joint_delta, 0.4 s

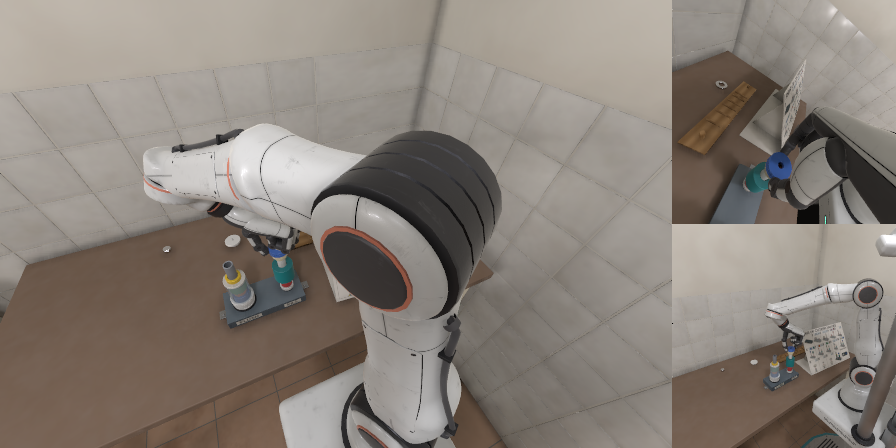R joints -29 4 110 -65 108 98, 471 85 218, 2 0 -100, -10 -99 0, 25, tips 20 34 176, 21 98 178, 9 62 94, -14 58 84, -30 58 76. Torso joints 519. Base. Camera 15 125 737, 64 -28 -71, -40 -92 0

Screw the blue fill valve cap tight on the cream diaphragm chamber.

R600632336572752708485t502510498i501489498m500501496r500501496l500501497 B500500500
